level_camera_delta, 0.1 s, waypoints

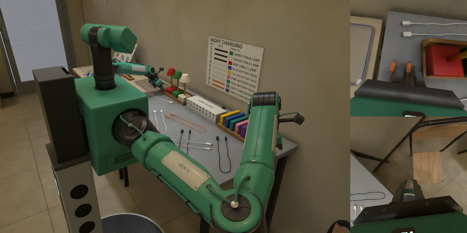R 323 506 690, 25 97 0, -2 0 -100, 25. L -83 708 1848, 51 82 25, 45 0 -89, 25. Base. Camera 723, 0 45 89, 100 -1 0

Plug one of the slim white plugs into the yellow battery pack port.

R500500501499499500500 L500500499500502500475 B501499500
